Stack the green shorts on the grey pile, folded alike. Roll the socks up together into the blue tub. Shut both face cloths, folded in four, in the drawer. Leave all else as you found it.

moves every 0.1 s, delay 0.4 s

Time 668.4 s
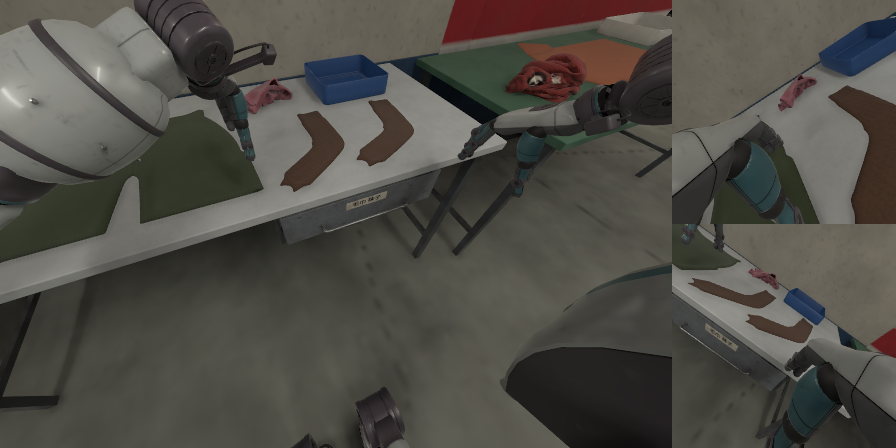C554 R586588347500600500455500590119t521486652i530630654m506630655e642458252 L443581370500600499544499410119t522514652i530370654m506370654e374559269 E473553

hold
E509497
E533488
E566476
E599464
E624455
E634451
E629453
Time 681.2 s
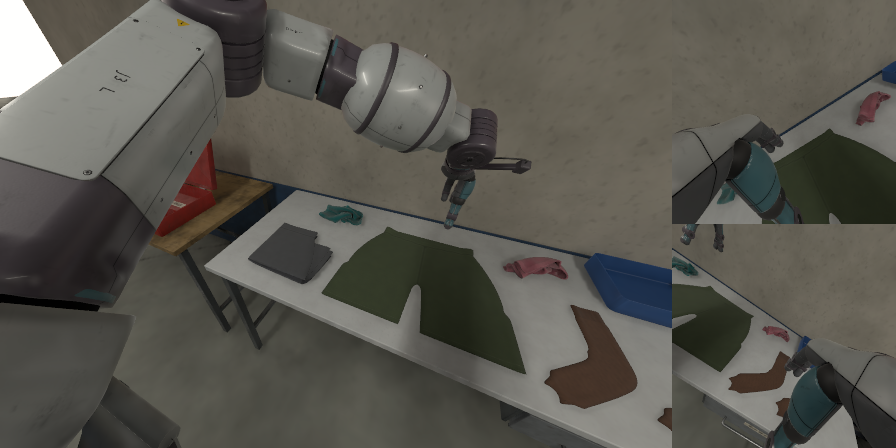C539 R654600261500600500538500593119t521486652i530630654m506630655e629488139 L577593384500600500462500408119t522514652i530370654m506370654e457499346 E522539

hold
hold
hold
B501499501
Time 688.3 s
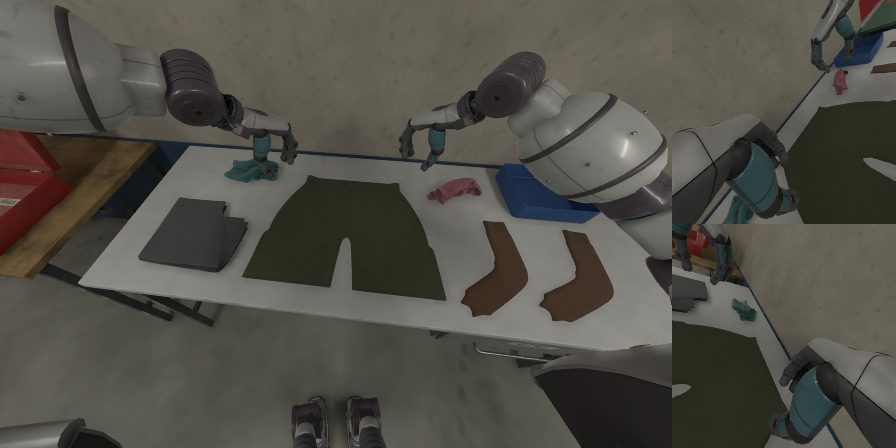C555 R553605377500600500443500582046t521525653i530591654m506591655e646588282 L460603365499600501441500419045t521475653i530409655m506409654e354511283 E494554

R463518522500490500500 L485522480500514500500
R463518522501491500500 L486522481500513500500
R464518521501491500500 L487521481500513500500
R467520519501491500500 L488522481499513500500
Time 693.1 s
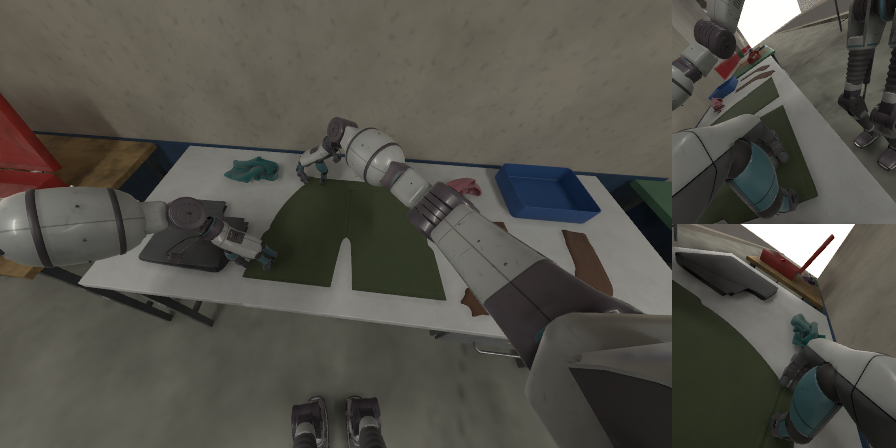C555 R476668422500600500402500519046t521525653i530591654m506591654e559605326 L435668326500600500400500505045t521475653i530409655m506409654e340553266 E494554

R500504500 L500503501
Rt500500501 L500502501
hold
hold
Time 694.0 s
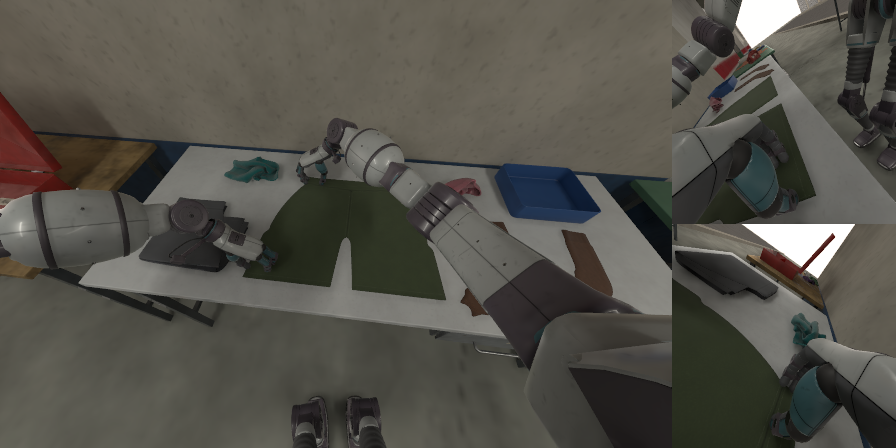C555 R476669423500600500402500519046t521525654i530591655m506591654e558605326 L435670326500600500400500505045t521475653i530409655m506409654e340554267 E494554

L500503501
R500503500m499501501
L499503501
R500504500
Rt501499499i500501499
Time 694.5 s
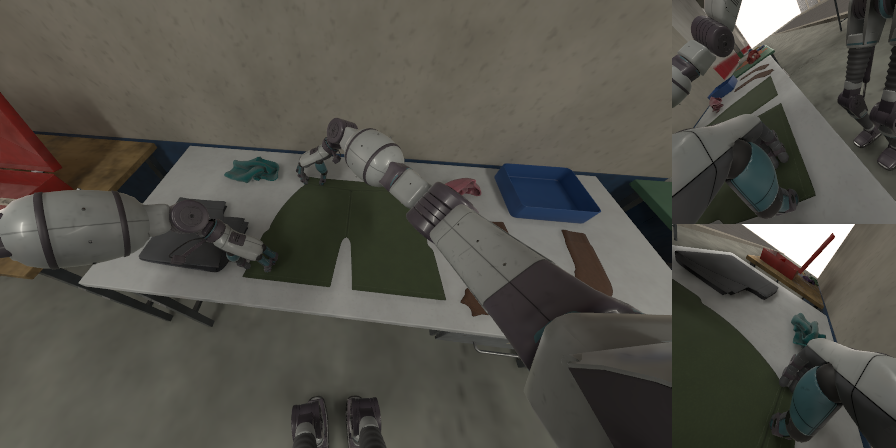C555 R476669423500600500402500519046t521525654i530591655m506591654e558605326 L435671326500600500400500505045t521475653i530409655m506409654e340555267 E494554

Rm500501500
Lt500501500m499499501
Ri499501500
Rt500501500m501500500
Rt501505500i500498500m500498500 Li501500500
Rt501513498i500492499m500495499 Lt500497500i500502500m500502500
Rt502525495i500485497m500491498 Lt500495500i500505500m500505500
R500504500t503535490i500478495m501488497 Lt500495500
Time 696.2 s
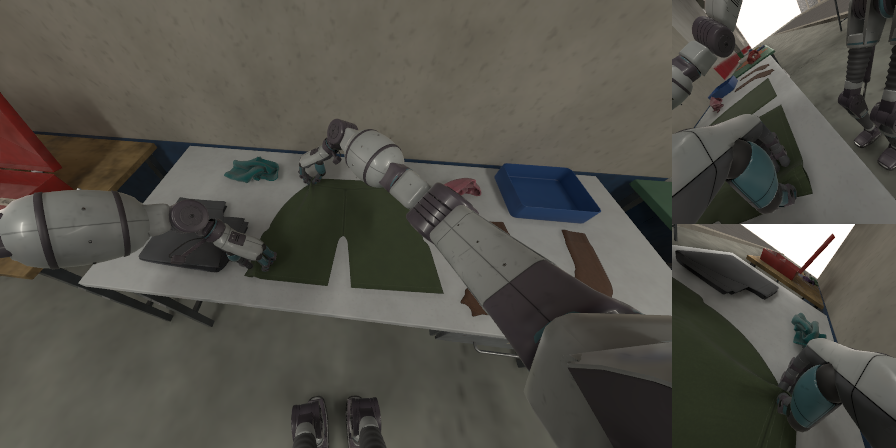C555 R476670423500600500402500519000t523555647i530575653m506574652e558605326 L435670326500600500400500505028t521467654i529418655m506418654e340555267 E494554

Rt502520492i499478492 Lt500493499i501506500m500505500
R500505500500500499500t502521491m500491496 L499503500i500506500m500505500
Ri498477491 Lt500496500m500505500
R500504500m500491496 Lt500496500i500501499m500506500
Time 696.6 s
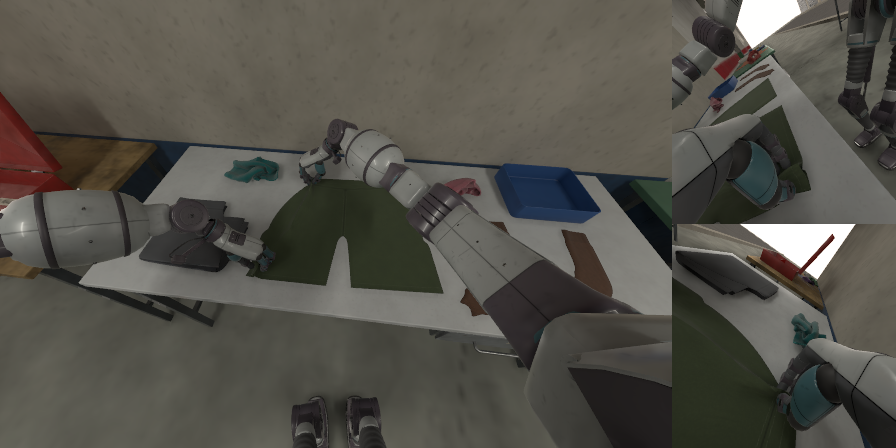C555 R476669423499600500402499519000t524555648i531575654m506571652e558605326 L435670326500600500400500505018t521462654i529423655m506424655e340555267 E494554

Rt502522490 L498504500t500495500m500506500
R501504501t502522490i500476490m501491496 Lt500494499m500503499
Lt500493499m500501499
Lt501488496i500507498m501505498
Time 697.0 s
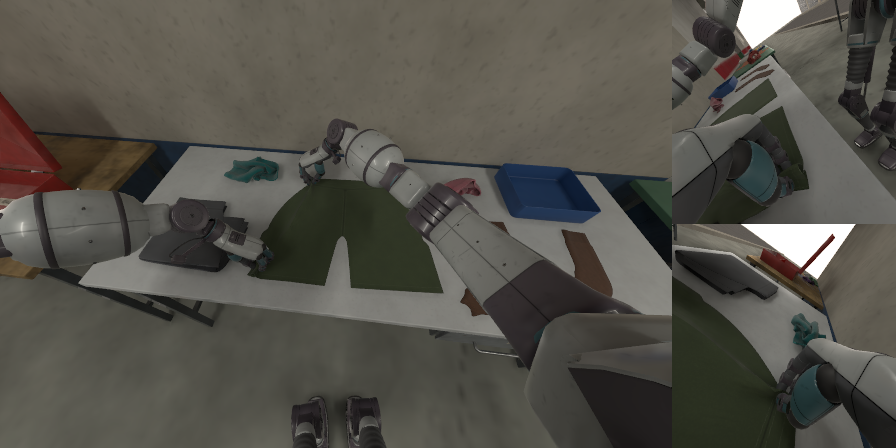C555 R476669423500600500402500519000t524555648i531575654m506570652e558605326 L435670326501600500400501505008t521457653i530428656m506429655e340555267 E494554

Lt503475490i500516494m501511495
Lt505464483i499524490m501515493
hold
hold
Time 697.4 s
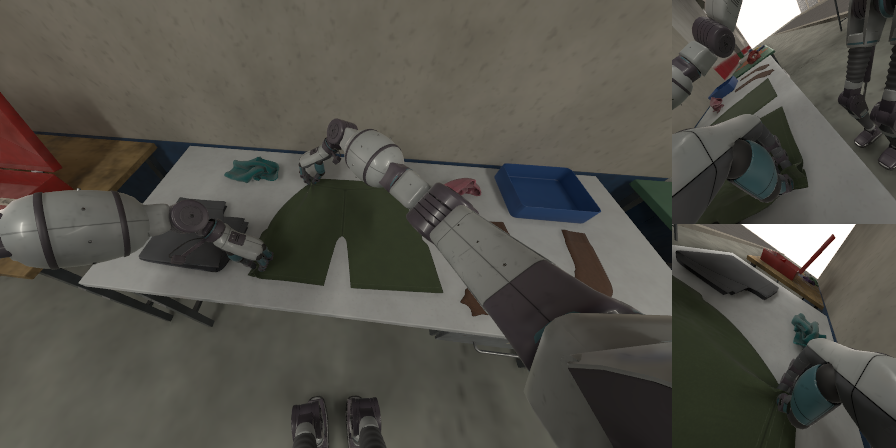C555 R476669423500600500402500519000t523555649i529575654m506570653e558605326 L435670326501600501400500505004t521454654i530427655m505431655e340555267 E494554

hold
L499504500t505467484
Lm502513494
hold
hold
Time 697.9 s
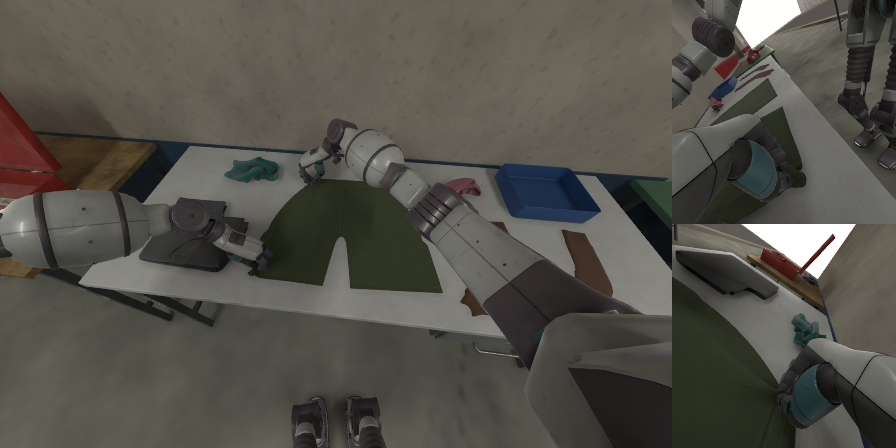C555 R476669423500600500402500519000t523555649i529575654m506570653e558605326 L435670326500600501400500506000t521449652i527430654m506434654e340555267 E494554

hold
hold
hold
hold
R501505500
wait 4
R501504501
hold
hold
hold
R501502500 L500499499
R501499500 L500494499
R501496501 L500489500i502523490
R501493501 L501485500
R501489500i500475490 L502483499499501501500
R502488499 L503481499i491517492e499489500
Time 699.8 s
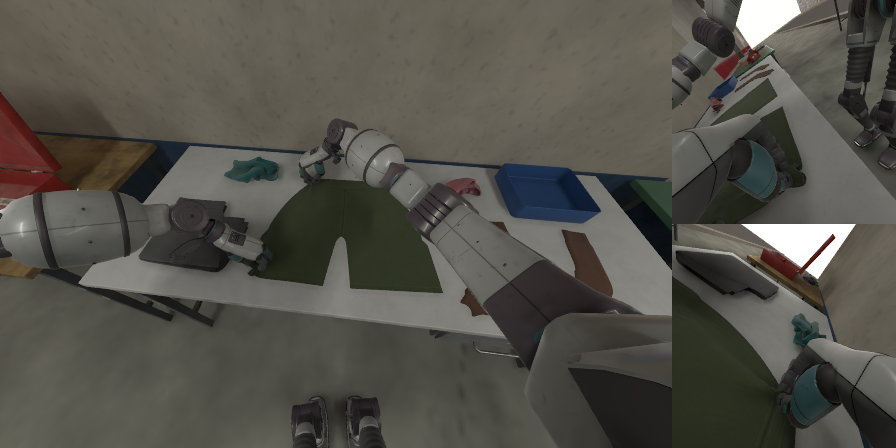C555 R476669422500600500402500519000t523555649i529575654m506570653e558605326 L435670326500600501400500505000t521449652i527430654m506433655e340555267 E494554

R503487500500499500500m501490496 L505478499i490513494m501513494e499488499
R504487500t503523490 L506477499i493516493e498489497
R504486500 L507476499t508468485i498520491e499490498
R505487499m500490495 L508477498m501516492e499491499
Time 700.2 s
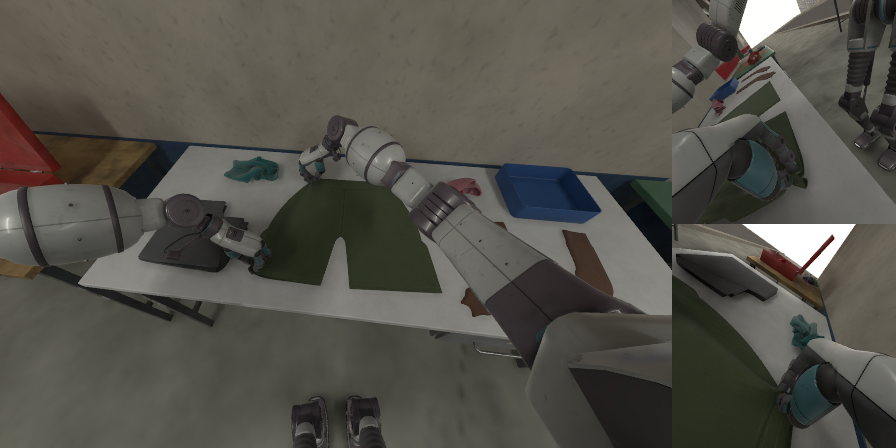C555 R476666422500600500402500519000t523555649i529575654m506570653e560604326 L436664325500600500400500506000t522448652i539437652m506434654e339552265 E494554

R505487500t503523489i500474489m500489495 L509479499500501500500e500492501
R505489500499499500500 L509482499i493517492e501493502
R505491500t503524489 L509484499e501494502
R505492500 L508486499i495518491e501494502
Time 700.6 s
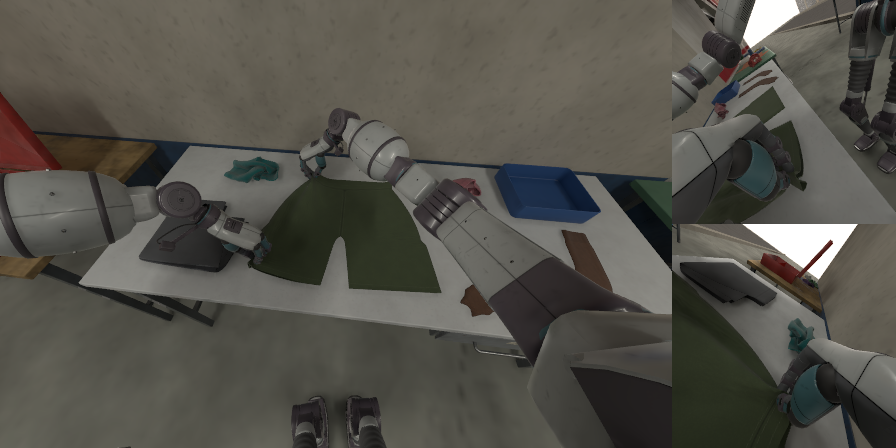C555 R477661422500600500402500518000t523555649i529575655m506570653e562603326 L438655326499600500400499506000t518448652i532434653m506432656e338548265 E494554

R504496498 L507489498i499520490
R503495499i503473489 L506490499
R502497500 Li493513494m499518491
Rm502489495 L501499500i492510495
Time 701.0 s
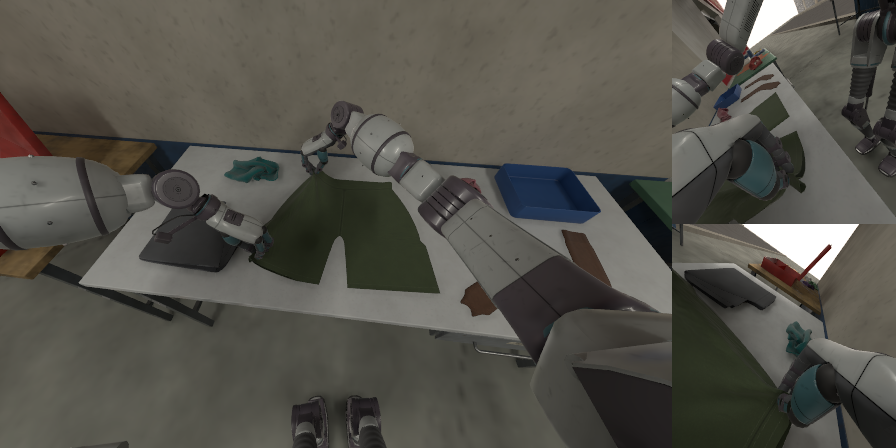C555 R480655422500600500401500517000t522555649i526575655m505569654e565601327 L442646325499600500400499507000t517447651i530434654m507431656e338544265 E494554

Lt508469485i493512494
Ri494474489m501491496 Li496515492
Rt500524488 Li498517492
hold
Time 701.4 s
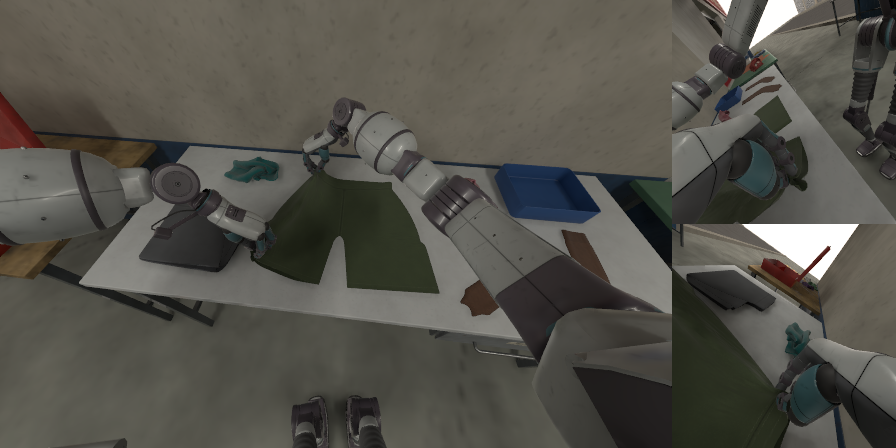C555 R481653422500600500401500517000t525556649i534574655m505567653e566601327 L444642325499600500400499507000t518446651i536440651m506431657e338543266 E494554

Rt501525488
Lm505519490
Ri495473489 Li500518491
Lt512469485
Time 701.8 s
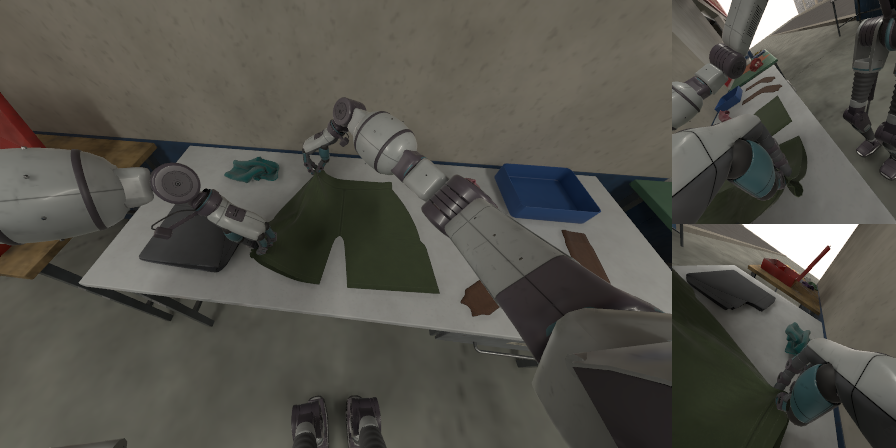C555 R481653422500600500402500517000t525556650i535574655m506566653e567601327 L444642325499600500400499507000t512445650i527436653m502431657e339543265 E494554

hold
Rt500526487m501491495
R500499499 L501498500
R500496499 L504494499500501500500
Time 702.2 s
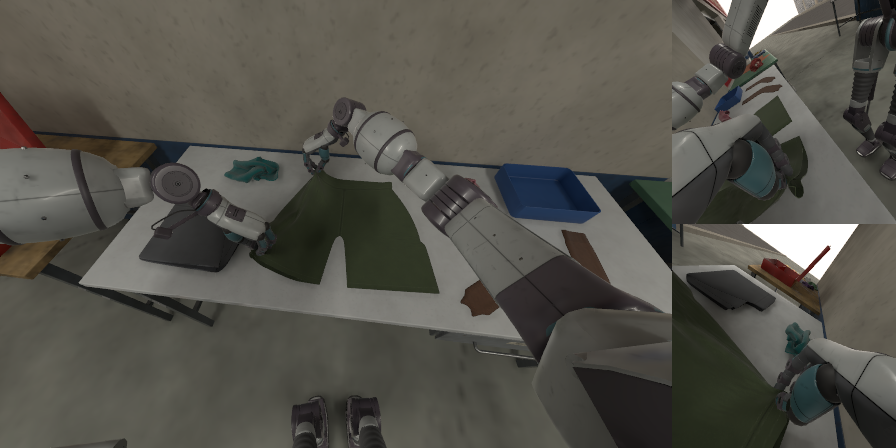C555 R481653422500600500402500517000t526555650i535574655m506566653e566601327 L444642325499600500400499507000t514446651i530437653m508429658e339543266 E494554

R500493499500499500500 L507490499
R501491499 L509488499
R501491499 L509488498
R501492499 L509488498499500499500
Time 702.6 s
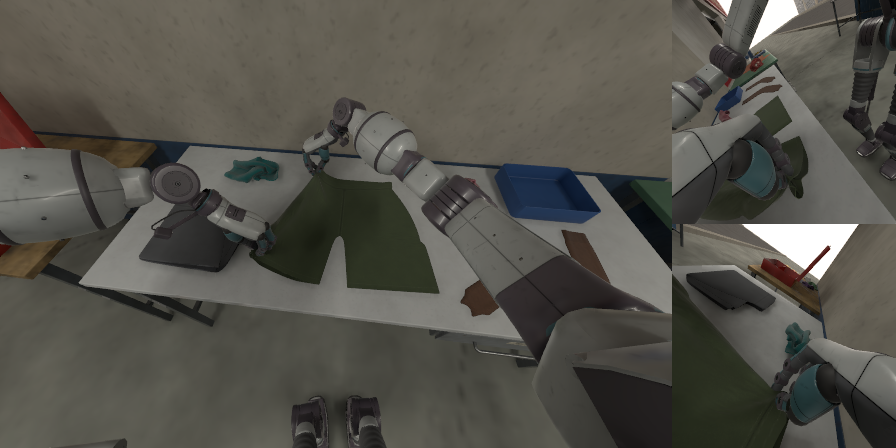C555 R481653422500600500402500517000t525555650i539571655m507566653e567601327 L445642325499600500400499507000t515446651i530438652m509429658e339543266 E494554

R500492499500499500500 L510488499e502493505
R501492499 L511488498
R501491499 L512487498500501500500
R502490499500499500500 L513486498
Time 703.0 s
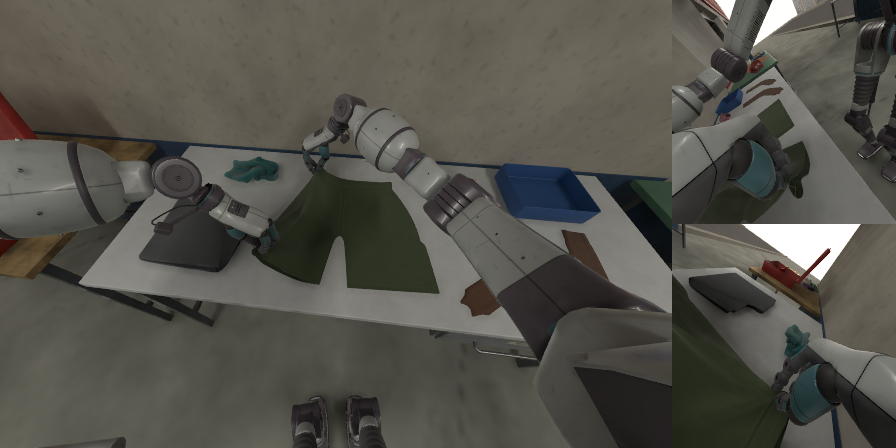C555 R481650421500600500401500516000t525555650i539571655m507566653e568600327 L448637324499600500400499508000t515446651i530438652m509429658e339541267 E494554

R502490498 L514487499
R502492498 L515487498
R504492499500499500500 L517487498
R507491499 L519487498500501499500e509491513
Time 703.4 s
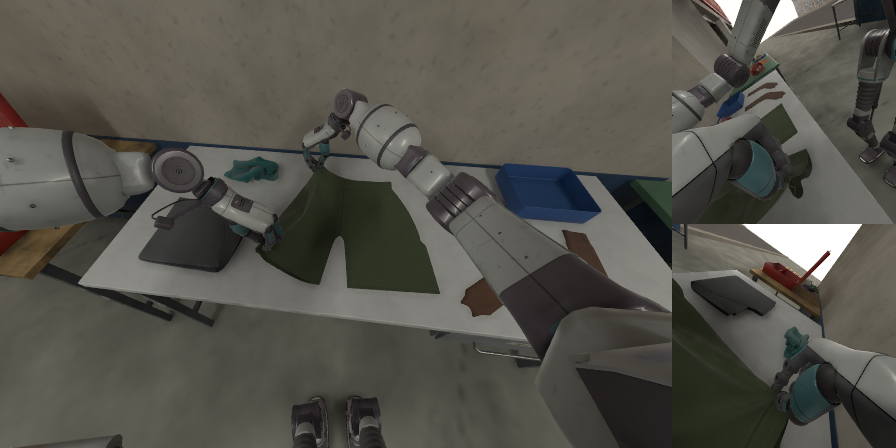C555 R482646421500600500401500516000t525555650i539571655m507566653e569599327 L453631323500600499400500508000t515446651i530438652m509429658e340538269 E494554

R510491499 L521487498
R514492499 L524486498
R517494498500499500500 L525487497
R519492499 L527487497500501500500
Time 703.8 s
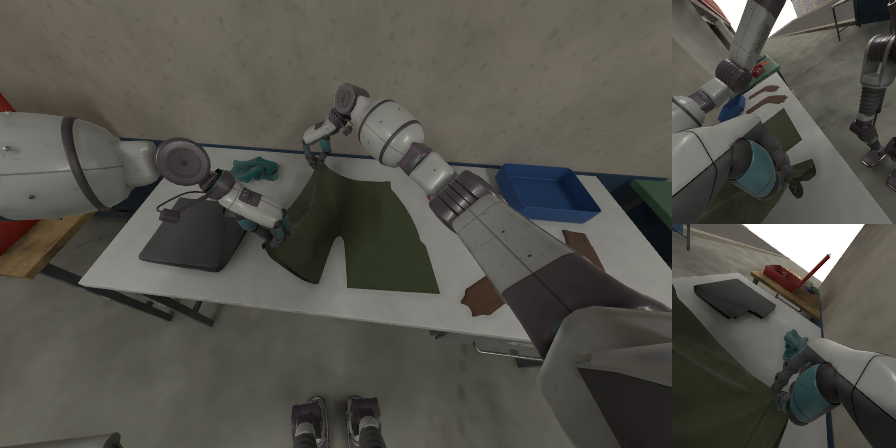C555 R483642420500600500401500514000t525555650i539571655m507566653e570598328 L459625323500600500400500509000t515446651i530438652m509429658e343536272 E494554

R520492499500499500500 L528488498e515488521
R519494498 L529490497e519487523
R519495498 L531491497e519489523
R520494499500499500500 L532492497e522490524
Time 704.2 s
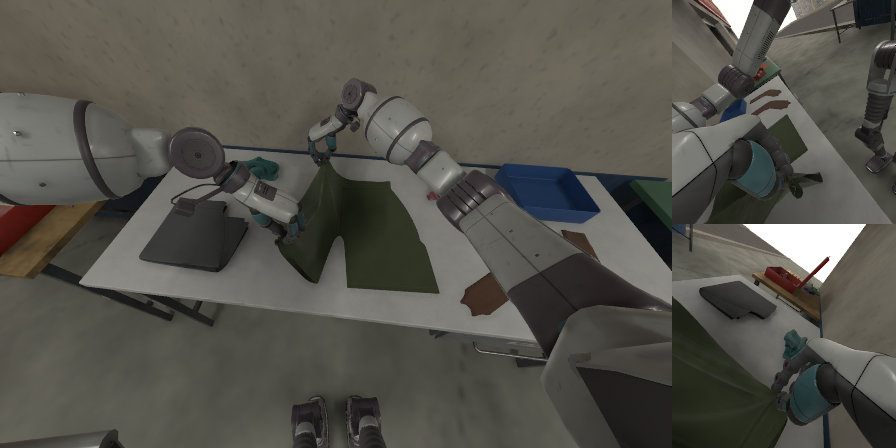C555 R489639420500600500401500513000t525555650i539571655m507566653e575598327 L469620322501600500400501509000t515446651i530438652m509429658e347532279 E494554

R520496498 L533493497e524491525
R521496498499499500500 L534494497500501499500e526490525
R521498498499499500500 L535496496e527492525
R521497499 L535497497
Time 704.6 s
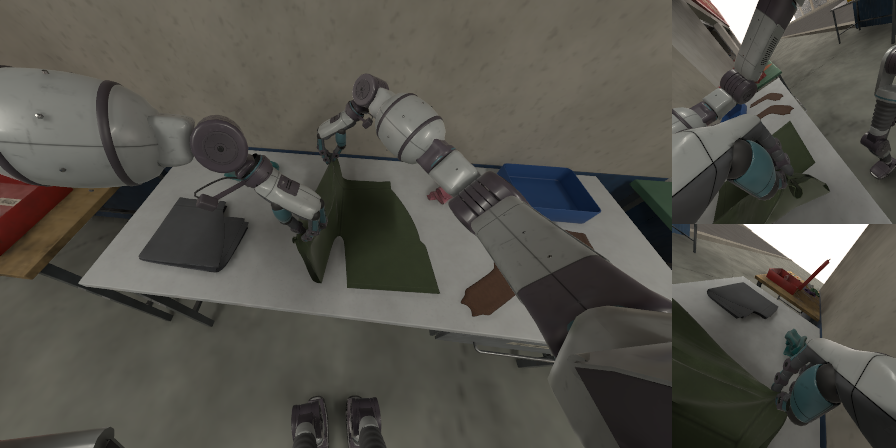C555 R497635419500600501401500513000t525555650i539571655m507566653e581598326 L482615320500600500401500510000t515446651i530438652m509429658e355527289 E494554

R521500498500499500500 L534500496500501500500
R521502497e515499495 L534502496e532494524
R521502498500499500500e515498495 L534503497e533492523
R521502498 L534504497
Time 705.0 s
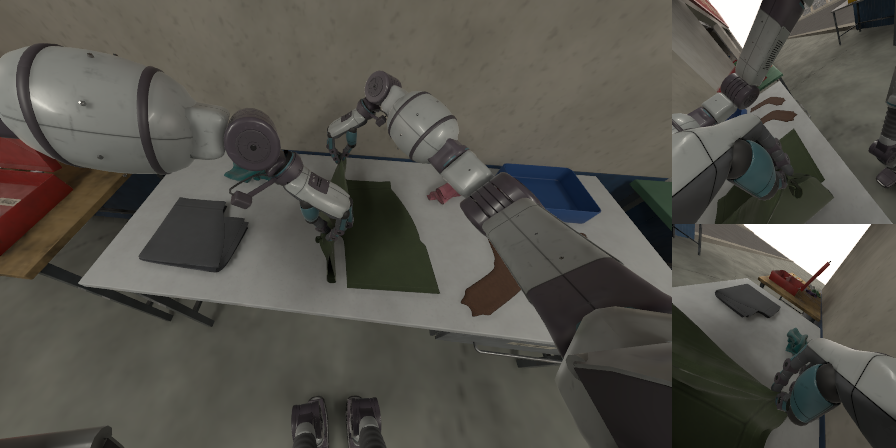C555 R506634418500600500401500511000t525555650i539571655m507566653e587597324 L496613319501600499401501511000t515446651i530438652m509429658e366522300 E494554

R521504498 L533506496
R519503499500499500500 L532506497500501499500
R518504499 L531507497e532498517
R518505498500499500500 L529509497e534497516
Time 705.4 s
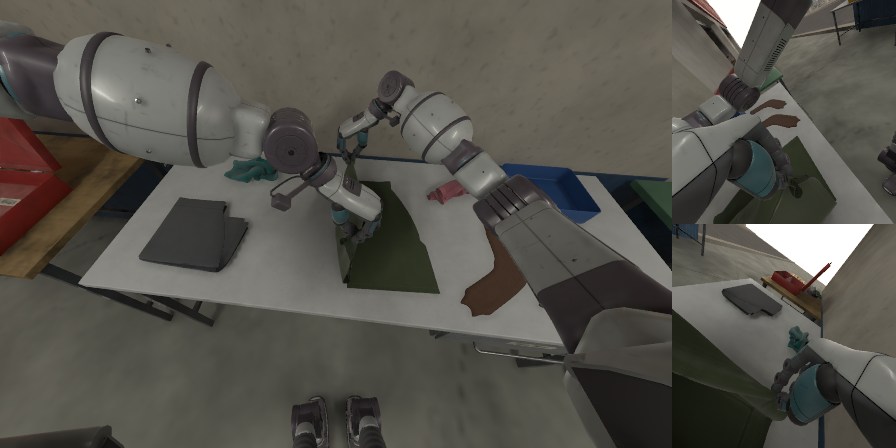C555 R515634417500600501400500510000t525555650i539571655m507566653e594597322 L511613318500600499401500512000t515446651i530438652m509429658e380520310 E494554

R517506498 L528510497e531500514
R516508498 L526512497
R515507499500499500500 L524512498501501500500
R514508499 L522513498
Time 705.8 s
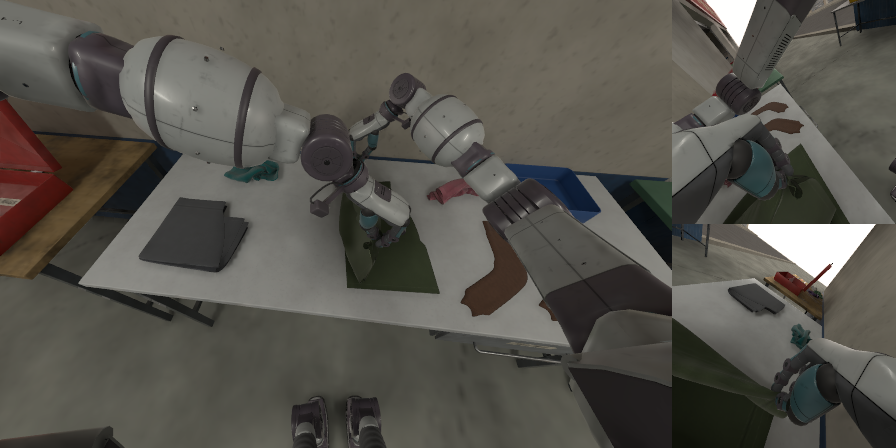C555 R523636416500600500400500509000t525555650i539571655m507566653e598597319 L525616316500600499401501513000t515446651i530438652m509429658e394519319 E494554

R512508499 L521513497
R511507499500499499500 L519512498
R510507498 L517512499e520506507
R509507499 L516512498500501499500e519506506
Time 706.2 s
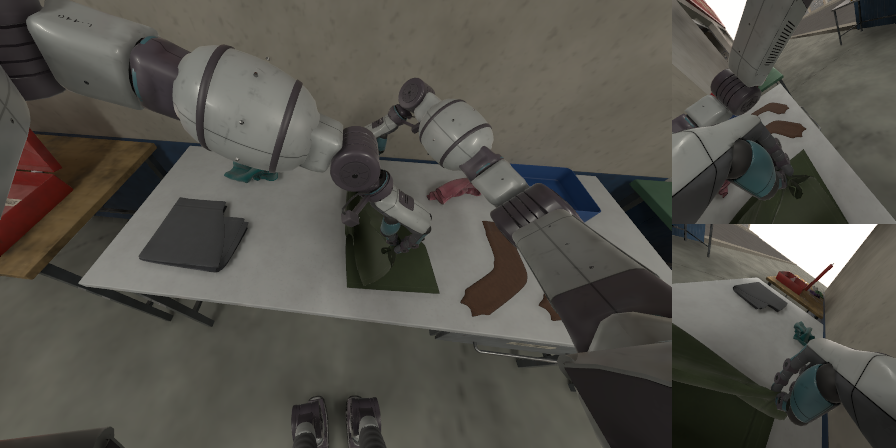C555 R530639415500600501400500508000t525555650i539571655m507566653e602598317 L537621315500600499401500513000t515446651i530438652m509429658e407521325 E494554

R509508499 L514512498
R509506500500499500500 L513511499
R508507499 L512512499
R506507499 L512512499
